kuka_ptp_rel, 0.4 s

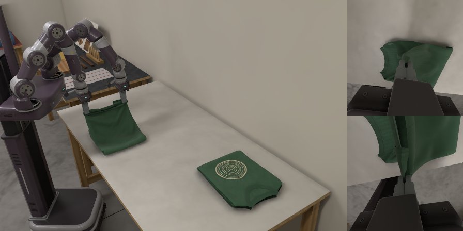R joints -39 36 1 134 -2 9 8, 290 -8 193, 0 0 -100, 54 -84 0, 5. L joints -9 45 6 97 1 32 41, 486 120 192, 0 -1 -100, 54 -84 0, 5. Torso joints 822. Base. Camera 922 -1721 1137, -7 86 -50, 100 4 -6

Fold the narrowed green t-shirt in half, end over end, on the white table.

R: PTP_REL {A1 -5.05, A2 6.95, A3 3.03, A4 -4.46, A5 -2.25, A6 -5.75, A7 7.29}
R: GRIP(2.6)
L: PTP_REL {A1 3.00, A2 3.03, A3 3.05, A4 0.66, A5 -0.17, A6 -6.16, A7 -2.65}
L: GRIP(2.5)
